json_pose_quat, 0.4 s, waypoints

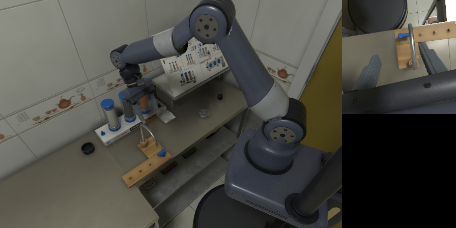R 510 62 1027, -41 11 -91, 26 97 0, 64. Base. Camera 141 544 1614, 35 -62 -71, -89 -46 -3
{"arm": {"position": [0.510, 0.062, 1.027], "rotation": [0.214, -0.128, -0.968, -0.031], "gripper": 0.064}, "base": [0.000, 0.000, 0.000]}

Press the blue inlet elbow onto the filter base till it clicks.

{"arm": {"position": [0.462, 0.068, 1.025], "rotation": [0.265, 0.084, -0.960, 0.023]}}
